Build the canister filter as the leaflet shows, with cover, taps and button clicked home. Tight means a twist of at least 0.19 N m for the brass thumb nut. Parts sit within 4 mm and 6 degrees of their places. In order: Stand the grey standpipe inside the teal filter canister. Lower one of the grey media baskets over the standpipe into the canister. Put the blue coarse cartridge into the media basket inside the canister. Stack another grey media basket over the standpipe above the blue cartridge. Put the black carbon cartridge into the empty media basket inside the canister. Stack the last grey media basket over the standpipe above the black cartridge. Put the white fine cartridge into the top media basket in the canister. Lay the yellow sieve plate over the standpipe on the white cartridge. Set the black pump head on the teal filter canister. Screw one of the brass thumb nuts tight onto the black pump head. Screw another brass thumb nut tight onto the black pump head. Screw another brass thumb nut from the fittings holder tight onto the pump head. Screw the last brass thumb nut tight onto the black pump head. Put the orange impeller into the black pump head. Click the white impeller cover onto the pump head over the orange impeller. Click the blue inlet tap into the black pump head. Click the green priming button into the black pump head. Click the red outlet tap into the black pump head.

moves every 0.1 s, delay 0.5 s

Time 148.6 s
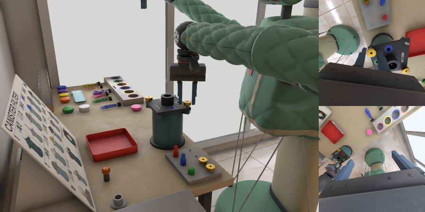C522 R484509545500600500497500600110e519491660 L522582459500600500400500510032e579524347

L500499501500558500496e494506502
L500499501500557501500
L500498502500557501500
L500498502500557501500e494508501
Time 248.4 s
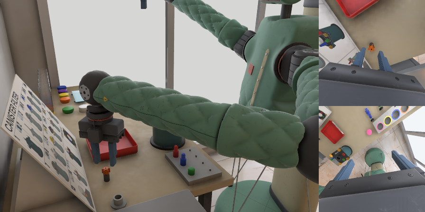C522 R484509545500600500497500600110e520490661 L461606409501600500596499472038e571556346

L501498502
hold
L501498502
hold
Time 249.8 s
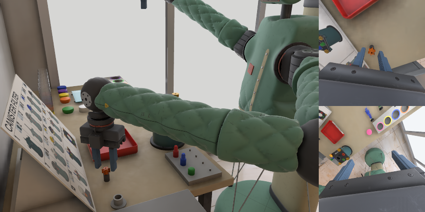C522 R484509545500600500497500600110e520490661 L461612410500600500596500471038e571558346

hold
hold
hold
hold
hold
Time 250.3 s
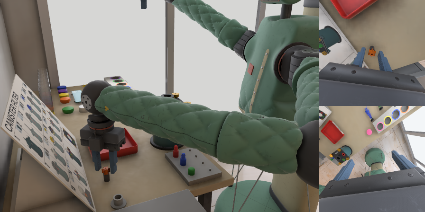C522 R484509545500600500497500600110e520490661 L461613410500600500596500471038e571559346

hold
L501498500
hold
L501498500
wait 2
L502486502
L503473504500501500500e494490502
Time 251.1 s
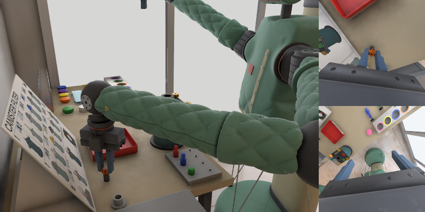C522 R484509545500600500497500600110e520490661 L461613410500600500596500471020e571559346

L509459511500503500500
L516452520499505500500
L523453529499507500500
L529457536500508500500
L532462539500509499500
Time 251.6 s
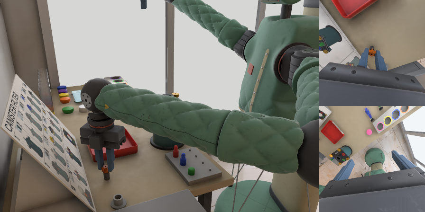C522 R484509545500600500497500600110e520490661 L462610410500600500596500471020e571559346

L533463541500509499500e491485505
L533464542501509500500
L533463542501509500500
L534463542500509499500
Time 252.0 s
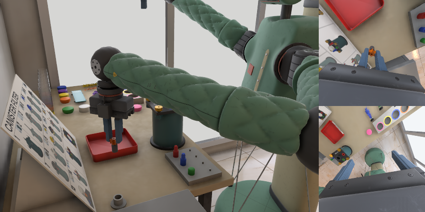C522 R484509545500600500497500600110e520491661 L467593417499600499593500464020e571552346

L533465541500508499500
L534464542500508500500
L534466542500509500500e480481514
L530475538500507499500e482483512
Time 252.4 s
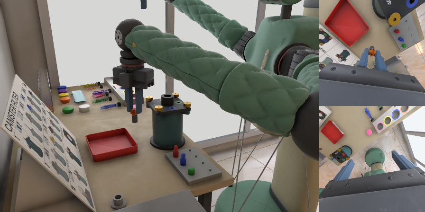C522 R484509545500600500497500600110e520491661 L483576436499600500587501451020e570546347

L525488532501505499500
L517507522501503499500
L511520514
L505525507500501500500
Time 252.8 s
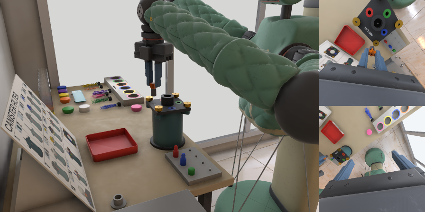C522 R484509545500600500497500600110e520491661 L497561453499600499580500441020e564540351

L503522503
L501512501
hold
L501499501
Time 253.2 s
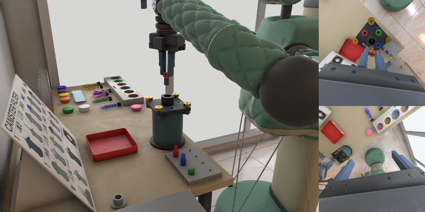C522 R484509545500600500497500600110e519491660 L506560465500600500576500435020e558535355

hold
hold
L501500501501500501500
L501502501502500501500
